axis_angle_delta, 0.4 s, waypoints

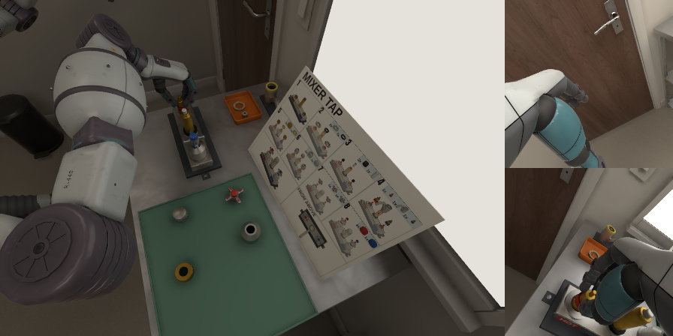R 727 -7 94, 0 1 -100, 100 -4 0, 12, tips 21 40 153, 34 73 155, 9 73 154. L 705 475 205, 0 0 -100, -100 0 0, 119, tips 22 14 152, 30 -130 154, 6 -130 154. Base. Camera 691 -611 618, 23 47 -85, 91 -41 2

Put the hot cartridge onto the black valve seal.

right position: 0.0 0.0 1.8; rotation: 0.48 -0.73 0.48 0.2; gripper: 1.8; thumb: 0.0 -0.4 0.0; index: 0.0 0.4 0.0; middle: 0.0 0.5 0.0
left position: 0.0 0.0 0.0
base: 0.0 0.0 0.0
